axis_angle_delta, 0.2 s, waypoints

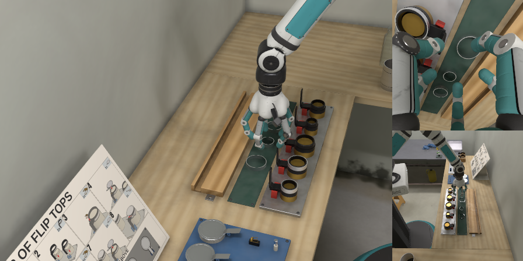R 558 -61 915, 0 0 -100, 67 -74 0, 68, tips 0 -42 147, 40 -13 147, 25 34 146, -25 34 146, -40 -13 147. Camera 690 1138 1834, 4 -80 -60, -100 -2 -4

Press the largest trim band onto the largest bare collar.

position: 2.1 -1.1 -1.1; rotation: 0.00 0.01 -1.00 8.0; gripper: 6.8; thumb: 0.0 0.0 0.0; index: 0.0 -0.1 0.0; middle: 0.0 0.1 0.1; ring: 0.0 0.0 0.1; little: 0.0 0.0 0.0
